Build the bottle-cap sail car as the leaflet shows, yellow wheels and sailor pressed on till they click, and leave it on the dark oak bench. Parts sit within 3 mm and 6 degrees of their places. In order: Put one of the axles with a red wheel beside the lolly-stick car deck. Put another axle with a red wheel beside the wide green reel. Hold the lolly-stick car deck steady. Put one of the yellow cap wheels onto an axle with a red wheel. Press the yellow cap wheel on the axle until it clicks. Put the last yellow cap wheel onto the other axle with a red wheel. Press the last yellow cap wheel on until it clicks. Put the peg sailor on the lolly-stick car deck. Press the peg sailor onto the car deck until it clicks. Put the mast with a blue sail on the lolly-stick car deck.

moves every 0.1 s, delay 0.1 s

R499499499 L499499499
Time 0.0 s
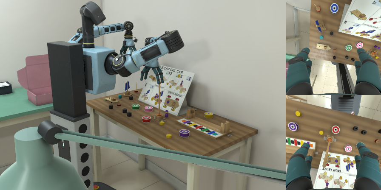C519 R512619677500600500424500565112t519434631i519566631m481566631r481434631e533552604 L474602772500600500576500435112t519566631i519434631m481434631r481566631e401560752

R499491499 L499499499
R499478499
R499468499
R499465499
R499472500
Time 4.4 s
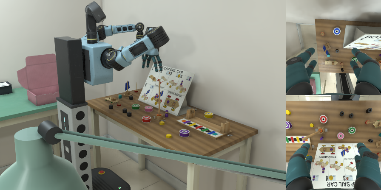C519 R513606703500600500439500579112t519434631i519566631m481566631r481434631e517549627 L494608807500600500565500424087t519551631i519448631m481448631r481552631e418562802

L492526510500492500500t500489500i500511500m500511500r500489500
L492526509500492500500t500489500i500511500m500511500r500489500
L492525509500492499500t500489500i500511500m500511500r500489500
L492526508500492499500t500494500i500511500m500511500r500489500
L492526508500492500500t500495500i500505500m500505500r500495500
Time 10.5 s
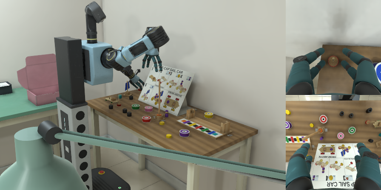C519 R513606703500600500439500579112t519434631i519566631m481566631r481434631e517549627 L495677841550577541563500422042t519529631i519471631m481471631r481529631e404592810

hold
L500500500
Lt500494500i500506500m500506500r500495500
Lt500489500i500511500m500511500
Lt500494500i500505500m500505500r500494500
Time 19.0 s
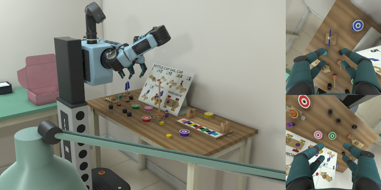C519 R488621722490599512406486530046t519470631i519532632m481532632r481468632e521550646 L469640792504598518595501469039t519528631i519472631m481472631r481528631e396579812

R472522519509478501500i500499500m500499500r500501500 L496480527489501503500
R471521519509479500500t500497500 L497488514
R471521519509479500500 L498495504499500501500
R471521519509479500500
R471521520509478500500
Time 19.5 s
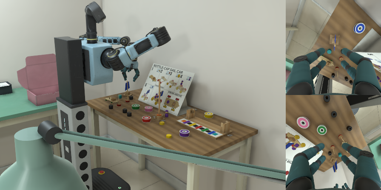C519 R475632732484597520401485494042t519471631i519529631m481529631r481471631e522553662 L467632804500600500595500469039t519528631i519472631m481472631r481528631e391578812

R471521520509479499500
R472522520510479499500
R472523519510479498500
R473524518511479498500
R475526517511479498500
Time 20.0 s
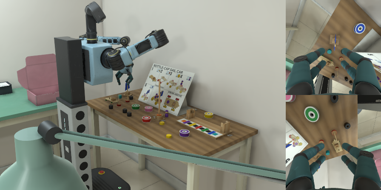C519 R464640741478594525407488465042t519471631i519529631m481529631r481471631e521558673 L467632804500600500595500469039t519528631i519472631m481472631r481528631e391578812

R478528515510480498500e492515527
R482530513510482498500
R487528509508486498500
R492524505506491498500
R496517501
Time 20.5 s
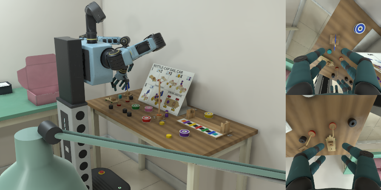C519 R454653748473591531421498438042t519471631i519529631m481529631r481471631e517565686 L467632804500600500595500469039t519528631i519472631m481472631r481528631e391578812

hold
hold
hold
R500500499 L500499499
hold
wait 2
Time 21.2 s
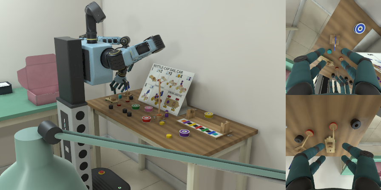C519 R454656748473591533423500437042t519471631i519529631m481529631r481471631e517567687 L467632804500600500595500469039t519528631i519472631m481472631r481528631e391578812

R501500498 L500499498
L501499497
hold
hold
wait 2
R500513498
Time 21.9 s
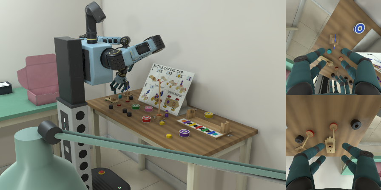C519 R454656748473591533422500437042t519471631i519529631m481529631r481471631e517567686 L467632804500600500595500469039t519528631i519472631m481472631r481528631e391578812

R500526498
R500535498e499523510
R500534498e497522511 Le502503499
R500531498
R499528498
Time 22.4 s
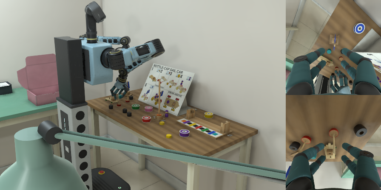C519 R454669748473591532423500437042t519471631i519529631m481529631r481471631e517575690 L467632804500600500595500469039t519528631i519472631m481472631r481528631e391578812

R500524498
R500521498
R500517498
R499514499
R499509499
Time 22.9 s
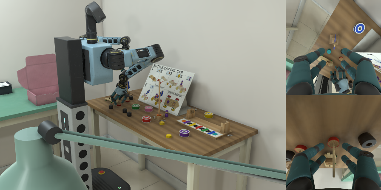C519 R454677748473591532423500437042t519471631i519529631m481529631r481471631e517581691 L467632804500600500595500469039t519528631i519472631m481472631r481528631e391578812

hold
hold
Rt500505501i500494500m500494500r500506500
Rt500501500i500498499m500498499r500502499
Rt500505499i500490498m500491498r500509498
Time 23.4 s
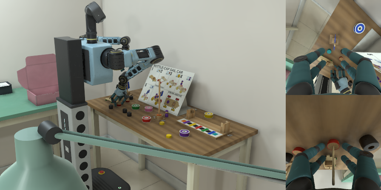C519 R454679748473591533422500437037t519473631i519526631m481526631r481474631e516583691 L467632804500600500595500469039t519528631i519472631m481472631r481528631e391578812

R500500499t500511497i500483495m500484495r500516495
Rt500514496i500480494m500480494r500520494
Rt500509498i500487496m500487496r500513496
Rt500505500i500492499m500499501r500501501
Rt500504500i500494499m500505503r500495503
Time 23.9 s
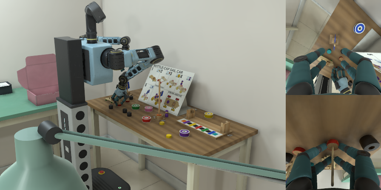C519 R454679748473591533422500437025t519478630i519519629m481508626r481492626e516584691 L467632804500600500595500469039t519528631i519472631m481472631r481528631e391578812

hold
hold
R500494499e499492501
R500487499500499500500
R502477499
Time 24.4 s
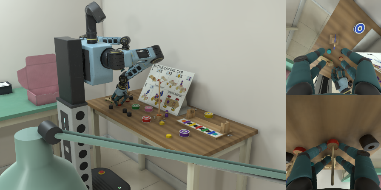C519 R454677748473591533423500437026t519478631i519520630m481514629r481486629e516582691 L467632804500600500595500469039t519528631i519472631m481472631r481528631e391578812

R507470500
R526470503501498501500
R544476505501497501500t500506498i500491497m500498499r500502499
R553490507501497501500t500507498i500489497m500496499r500504499e515487473
R551503507501497501500t500506498i500491497m500498499r500502499e514502477
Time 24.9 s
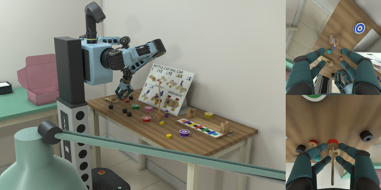C519 R463667749472590532424500435026t519478630i519520630m481513629r481487629e519573686 L467632804500600500595500469039t519528631i519472631m481472631r481528631e391578812

R535516504t500504499i500493498m500502500r500498500
R520522502
R507518500i500492498m500501500r500499500
R502510499i500493498m500501500r500499500
hold
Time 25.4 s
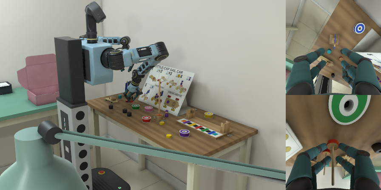C519 R475673751470590532426499433026t519478630i519520630m481513628r481487628e522577681 L467632804500600500595500469039t519528631i519472631m481472631r481528631e391578812

hold
hold
R499507499
R499513500499499500500
R499515500
R500511499t500503499i500495498
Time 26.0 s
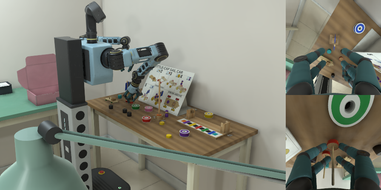C519 R475676751470590532426499433026t519478630i519520630m481514628r481486628e522578682 L467632804500600500595500469039t519528631i519472631m481472631r481528631e391578812

R500506498t500501500i500498500
Rt500499500i500501500m500501500r500499500
Rt500497500i500503500m500503500r500497500
R500500499t500495500i500505500m500505500r500495500
hold
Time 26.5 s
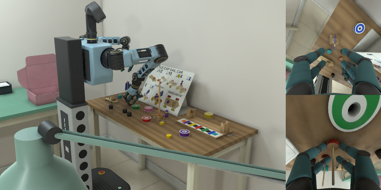C519 R475679751470590531426499432029t519476630i519522631m481515628r481485628e522581683 L467632804500600500595500469039t519528631i519472631m481472631r481528631e391578812

hold
R499500499t500498500
hold
Rr500499500
hold
Rt500499500
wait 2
R500491499
R500482499
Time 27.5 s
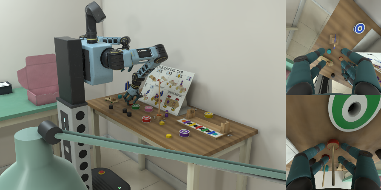C519 R475679751470590531426499432038t519472630i519526631m481519628r481480628e522581683 L467632804500600500595500469039t519528631i519472631m481472631r481528631e391578812

R500473499t500501500i500501500m500504501r500496501
R499468498t500501501i500502500m500507502r500494502
R499463499m500507502r500494502
R499461498m500505502r500495502
R499464499m500503501
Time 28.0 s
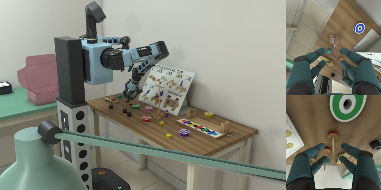C519 R475667751470590531426499433039t519472631i519527631m481525630r481475630e523573678 L467632804500600500595500469039t519528631i519472631m481472631r481528631e391578812

R499470496m500502501
R498475489t500499500
R497478479m500501500r500499500e503481481
R496481470m500501500e503481477
R496484465
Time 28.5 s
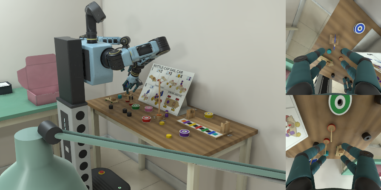C519 R475655747470590531426499433040t519472631i519527631m481527631r481473631e524565672 L467632804500600500595500469039t519528631i519472631m481472631r481528631e391578812

R496485468
R496486474
R497490484
hold
hold
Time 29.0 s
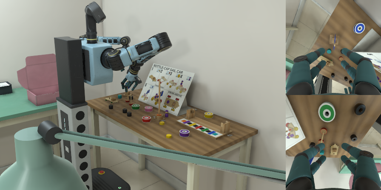C519 R473649737470590532426499433040t519472631i519527631m481528631r481472631e525561664 L467631804500600500595500469039t519528631i519472631m481472631r481528631e391578812

hold
hold
R500496499e500497500 L499496499e501496500
R500489499e500490500 L499489499e501490500
R500480499e500482499 L499480499e501482500
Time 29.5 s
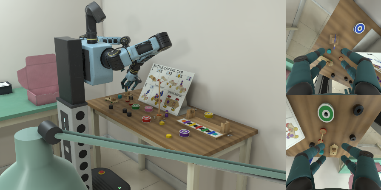C519 R473648736470590531426499432040t519472631i519527631m481528631r481472631e525560663 L467631804500600500595500469039t519528631i519472631m481472631r481528631e391578812

R499472498e501477498 L500472499e502477500
R499469498e501474498 L500468499e502474500
R499469499e501473499 L500468499e502472500
R500472499e500473500 L499471499e501472500
R500474499e500475500 L499473499e501473500
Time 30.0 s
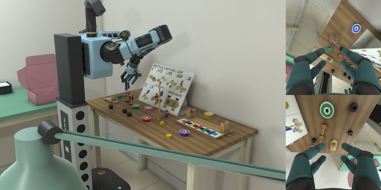C519 R473637736470590531426499432040t519472631i519527631m481528631r481472631e525551662 L467619804500600500595500469039t519528631i519472631m481472631r481528631e391569812

R500475499e500476500 L499475499e501475500
R499475499e501477500 L500475498e502476500
R499474499e500476501 L500475498e502475500
R499475499e500476501 L500475498e502475500
R500476499e500476501 L499476499e501476500
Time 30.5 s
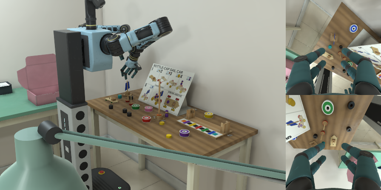C519 R473626736470590531426499432040t519472631i519527631m481528631r481472631e525540662 L467609804500600500595500469039t519528631i519472631m481472631r481528631e391558812

R500481499e501478503 L499480499e501477500
R500488499e501485503 L499487499e501484500
hold
hold
hold
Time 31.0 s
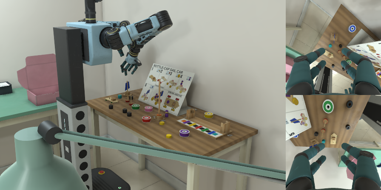C519 R473620736470590531426499432040t519472631i519527631m481528631r481472631e525532663 L467603804500600500595500469039t519528631i519472631m481472631r481528631e391550812

hold
hold
B499499503
B493493513
B485484530
B477474548
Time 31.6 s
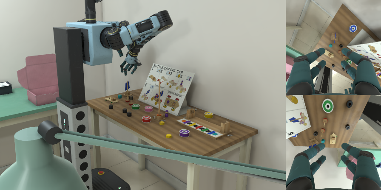C519 R471620736469590530429498430040t519472631i519527631m481528631r481472631e525531664 L463603803500600499596500472039t519528631i519472631m481472631r481528631e386550807

B472468561
B468464568
B467463569
B469465565
B474470555
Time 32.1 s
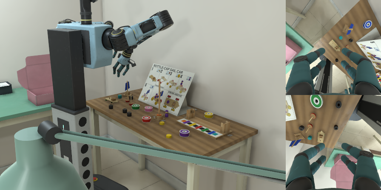C519 R457620723463590522447499415040t519472631i519527631m481528631r481472631e527532667 L434602786500600500600500495039t519528631i519472631m481472631r481528631e358550775

B481478541
B489488523
hold
hold
R498500501
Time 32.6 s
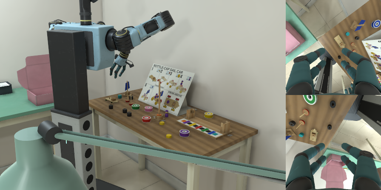C519 R454620718461590519454499411040t519472631i519527631m481528631r481472631e528532668 L426602780500600500600500503039t519528631i519472631m481472631r481528631e351550762

hold
hold
hold
hold
hold
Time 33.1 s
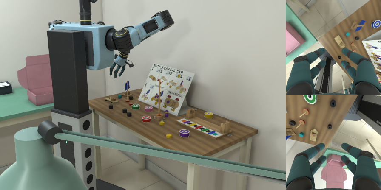C519 R454620718461590519454499411040t519472631i519527631m481528631r481472631e528531668 L425602780500600500600500503039t519528631i519472631m481472631r481528631e351550762

hold
hold
hold
hold
R515502492t500499500i500502501m500501500r500499500 L506509495501491499500t500501500i500499500m500498500r500501500
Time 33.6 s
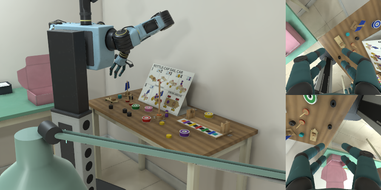C519 R454620719461590519454499411040t519472631i519527631m481528631r481472631e528532668 L425603780500600500600500503039t519528631i519472631m481472631r481528631e351550762

R531504486 L511519492502482497500
R552507482e531521449 L516529489503471495500m500499500
R563508480501498499500r500499500e533533437 L518533488503464493500i500499500
R567507471502490495500e530538426 L518535488503460492500
R564505460504481491500e520535422 L516536489503458491500
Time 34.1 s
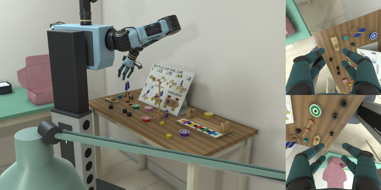C519 R471622713461590519455500411042t519471631i519529631m481529631r481471631e536537654 L431612777505600504593494536041t519529631i519471631m481471631r481529631e352552763

R557504449506473487500e510531419 L514536489502458490500
R551505443507469485500e500529418 L513536490501458489500
R547509440506466484500e492529421 L513536490500458489500
R546514439505465484500 L513537491499458488500
R543521442504464485500 L513537491498458487500
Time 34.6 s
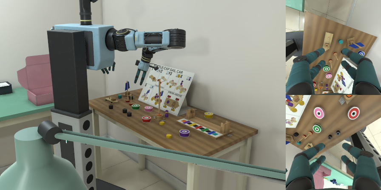C519 R496625689473595514500515401043t519471631i519529631m481529631r481471631e538554612 L438630773515598513548482586041t519529631i519471631m481471631r481529631e355560763

R540526446503465485500 L513537491497459487500
R535531453501468487500 L513537490497459486500
R531533460500471488500 L513538491496459486500
R527536466500473490500e489500483 L512538491495459485500
R525538471500474490500e494497491 L511538493495460484500
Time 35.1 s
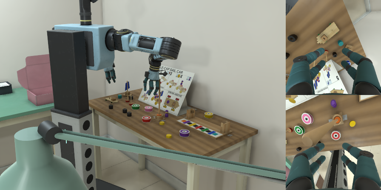C519 R511638670485599508546514412043t519471631i519529631m481529631r481471631e528559594 L444646770525595520487483598041t519529631i519471631m481471631r481529631e358571762

R524542473499474490500e500496499 L509537494495462484500
R523545474499472490500e504498506 L506535495494465485500
R522549476498471491500 L503533496495472488500
R520550479498472491500 L502529497496479490500
R515546484498478493500 L500520498498488494500
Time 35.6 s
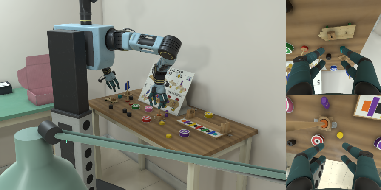C519 R521658659496600502578505437043t519471631i519529631m481529631r481471631e530558596 L447660768532591526442497581041t519529631i519471631m481471631r481529631e359581759

R510538489499485495500 L500510499499494497500
R505523494499492497500
hold
R500502499500499499500
R499500499
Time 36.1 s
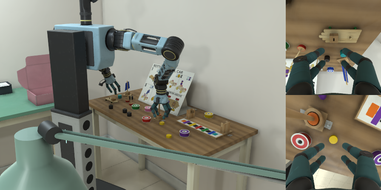C519 R525668656500600500586500449043t519471631i519529631m481529631r481471631e533560601 L448663768533591527438500578041t519529631i519471631m481471631r481529631e359583758

hold
hold
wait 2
R498499500 L498499501
hold
R498499500
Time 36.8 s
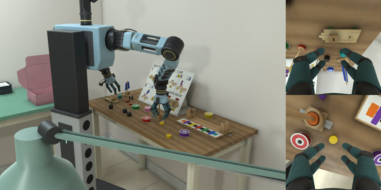C519 R524668656500600500586500449043t519471631i519529632m481529631r481471631e533560602 L448663768533591527438500578041t519529631i519471631m481471631r481529631e359583758

hold
hold
L499513499e504503500
L499525498e508508498
L499531498
L499528499
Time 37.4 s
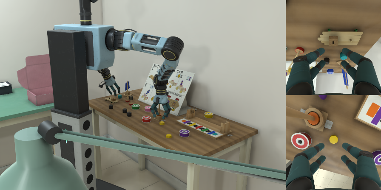C519 R524668656500600500586500449043t519471631i519529632m481529631r481471631e533560601 L448668768533591527438500578041t519529631i519471631m481471631r481529631e360584758

L498522499
L498515500
L499508499
hold
hold
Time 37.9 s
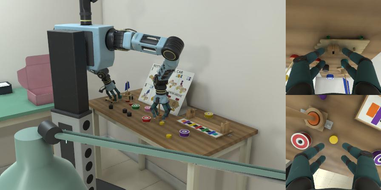C519 R524668656500600500586500449043t519471631i519529632m481529631r481471631e533560602 L447676768533591526438500578041t519529631i519471631m481471631r481529631e362588756

L499500500t500494500i500506500m500506500r500494500
Lt500488500i500512500m500512500r500488500
Lt500494500i500506500m500506500r500494500
Lt500494498i500508498m500508498r500492498
Lt500490496i500515495m500515495r500485495
Lt500486495i500521492m500521492r500480492
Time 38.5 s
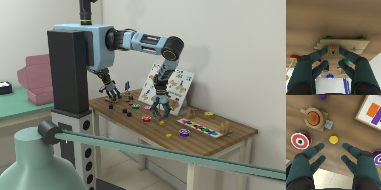C519 R524668656500600500586500449043t519471631i519529631m481529631r481471631e533560602 L447676768533591527438500578023t519519630i519480630m481481630r481519630e363588756

Lt500492498i500513496m500510497r500490497
Lt500496499i500507498m500498501r500502501
hold
Lt500495499
hold
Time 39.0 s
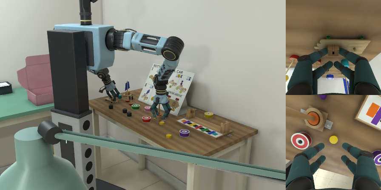C519 R524668656500600500586500449043t519471631i519529631m481529631r481471631e533560602 L447676768533591527438500578022t519519630i519481630m481490628r481510628e363588756

hold
L499494499
L499487499501501500500
L499478500504508500500
L499472500507516501500
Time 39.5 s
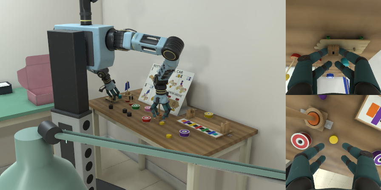C519 R524668656500600500586500449043t519471631i519529631m481529631r481471631e533560602 L447672768533590527439499580022t519519631i519481630m481489628r481511628e361587757

L498469500512526502500e489478508
L498468501515532503500e488476508
L498468501518536503500t500494498i500510497m500502499r500499499e487475507
L499469501519537504500t500492498i500512497m500503499r500497499e487478505
L499469500520537504500t500491497i500514495m500505498r500495498e487478504
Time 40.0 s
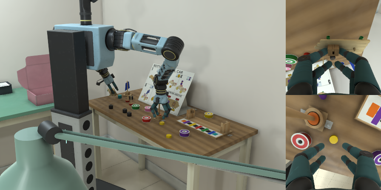C519 R524668656500600500586500449043t519471631i519529632m481529631r481471631e533560602 L447660768542586529475481595021t519519631i519481630m481490628r481511628e357579759

L498469500521536504500t500490497i500516495m500506498r500494498e487478503
L498469500522536504500t500489496i500518493m500506497r500493497e487478502
L498469500523535504500t500488496i500519493m500506498e487478501
L499469500524534505500
L499469500525533505500m500505498
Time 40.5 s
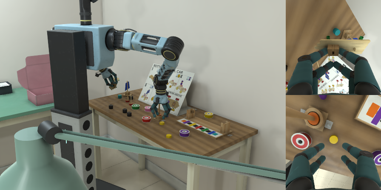C519 R524668656500600500586500449043t519471631i519529631m481529631r481471631e533560602 L447647769553579531526451583020t519518630i519481631m481494627r481506626e351570760

L500470499526533505500
L501470497527533505500
L502472494527532505500
L505475492527530505500e490494497
L507485490524526504500e492509495
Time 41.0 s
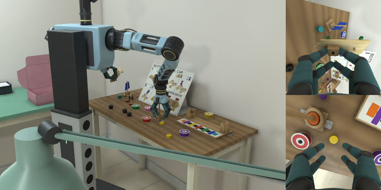C519 R524668656500600500586500449043t519471631i519529632m481529631r481471631e533560602 L448634768562571532561430538020t519518630i519481631m481494627r481507626e346563760

L509495489521521503500e489533488
L509503488518518502500e487553479
L508506489516516502500e485567468
L506508491516514502500e486573457
L505510493516513502500e490574447
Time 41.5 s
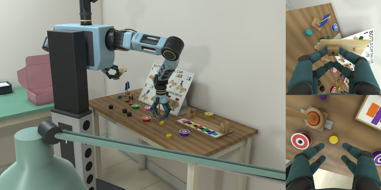C519 R524668656500600500586500449043t519471631i519529632m481529631r481471631e533560602 L453633763569565531569428497020t519518630i519481631m481494627r481507626e341576754

L503511494516512502500e495569441
L504513494517513502500e502565434
L506517492522516503500e511564420
L508523490528520504500e518557415
L509527489533522505500e521543421
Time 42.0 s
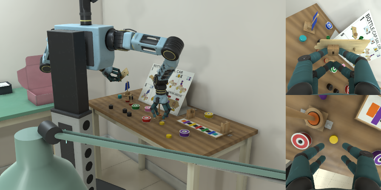C519 R524668656500600500586500449043t519471631i519529632m481529631r481471631e533560602 L456639759575558532566438459020t519518630i519481631m481494627r481507626e341610723

L509528489535523506500e518527440
L511528489536523506500e515516459
L511528490535522506500e511509476
L510526492534520505500e507505487
L507524494531518505500e505503495
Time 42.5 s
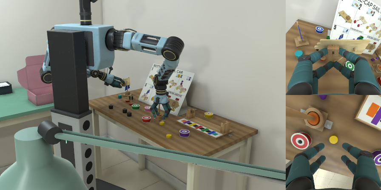C519 R524668656500600500586500449043t519471631i519529631m481529631r481471631e533560602 L461650755580549533551471419020t519518630i519481631m481494627r481507626e346617706

L504520496525514504500e503502500
L502516498518510503500e503501501
L501509500510506501500
Lt500491497i500516494m500502499r500498499
Lt500495498i500510496m500497501r500503501
